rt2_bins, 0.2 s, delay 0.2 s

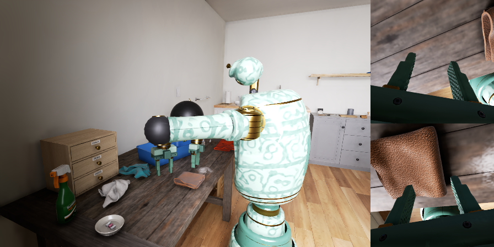R 386 -32 88, -1 11 -99, 3 -99 -11, 55. L 444 210 131, 0 -1 -100, -59 -80 1, 51. Base. Camera -25 981 539, 42 -89 -19, -91 -42 0

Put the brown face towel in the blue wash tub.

0 128 128 128 128 128 128 126 128 128 128 128 128 128 138 128 128 128
